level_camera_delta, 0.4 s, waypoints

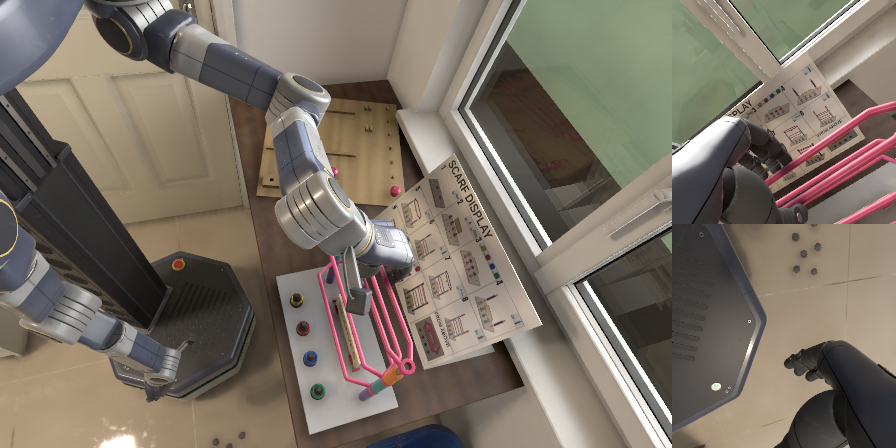R -397 1192 196, -76 58 29, 41 78 -48, 96, tips 15 -12 123, 21 106 124, 4 106 125, -13 107 122, -28 104 102. L 133 561 242, 0 100 -2, -97 0 -26, 40, tips 16 -19 124, 21 -73 126, 4 -74 125, -13 -73 121, -28 -70 110. Base. Camera 1656, 10 85 52, 99 -12 0

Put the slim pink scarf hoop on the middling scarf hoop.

Rt500500500 L497502500500500500485t501488498i500508499m500503500r500501500l500500500 B500500500
